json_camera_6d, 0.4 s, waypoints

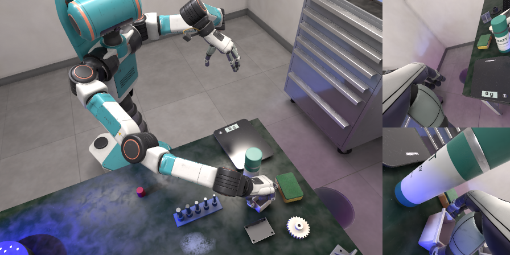R 243 243 913, 31 76 58, 84 -50 21, 56, tips 15 10 122, 24 80 123, 7 82 123, -8 30 73, -17 31 63. L 114 -233 1013, 9 64 76, -91 -26 33, 93, tips 15 10 122, 21 -103 119, 4 -105 123, -13 -106 119, -28 -102 98. Camera 1660, -9 -64 -76
{"right": {"position": [0.243, 0.243, 0.913], "rotation": [-0.448, -0.419, 0.790, 0.840, -0.500, 0.212], "gripper": 0.056, "thumb": [0.015, 0.010, 0.122], "index": [0.024, 0.080, 0.123], "middle": [0.007, 0.082, 0.123], "ring": [-0.008, 0.030, 0.073], "little": [-0.017, 0.031, 0.063]}, "left": {"position": [0.114, -0.233, 1.013], "rotation": [-0.403, 0.722, -0.562, -0.910, -0.255, 0.325], "gripper": 0.093, "thumb": [0.015, 0.010, 0.122], "index": [0.021, -0.103, 0.119], "middle": [0.004, -0.105, 0.123], "ring": [-0.013, -0.106, 0.119], "little": [-0.028, -0.102, 0.098]}}

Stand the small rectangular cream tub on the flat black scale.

{"right": {"position": [0.232, 0.234, 0.897], "rotation": [-0.442, -0.423, 0.791, 0.845, -0.494, 0.208], "gripper": 0.041, "thumb": [0.016, 0.025, 0.120], "index": [0.023, 0.071, 0.122], "middle": [0.006, 0.072, 0.121], "ring": [-0.008, 0.028, 0.066], "little": [-0.016, 0.030, 0.059]}, "left": {"position": [0.115, -0.233, 1.013], "rotation": [-0.403, 0.722, -0.563, -0.911, -0.255, 0.325], "gripper": 0.093, "thumb": [0.015, 0.010, 0.122], "index": [0.021, -0.103, 0.119], "middle": [0.004, -0.105, 0.123], "ring": [-0.013, -0.106, 0.119], "little": [-0.028, -0.102, 0.098]}}
